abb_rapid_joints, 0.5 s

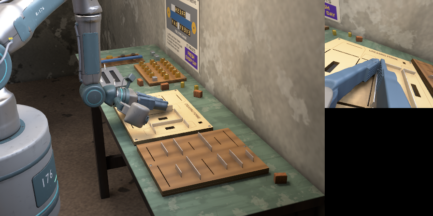R joints -65 61 123 -140 74 0, 412 448 27, 86 39 -33, 42 -91 4, 1. Torso joints 268. Base. Camera 586 -912 651, -12 90 -42, 99 11 -3
MoveAbsJ [-64.7,61.3,122.8,-140.2,74.3,0.4], vmax, fine, tool0;
g_MoveTo 0.6;
Set_torso [268.1];
Set_base [0.0,0.0,0.0];

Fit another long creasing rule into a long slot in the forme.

MoveAbsJ [-64.8,61.6,122.0,-140.0,73.7,0.0], vmax, fine, tool0;
g_MoveTo 0.0;
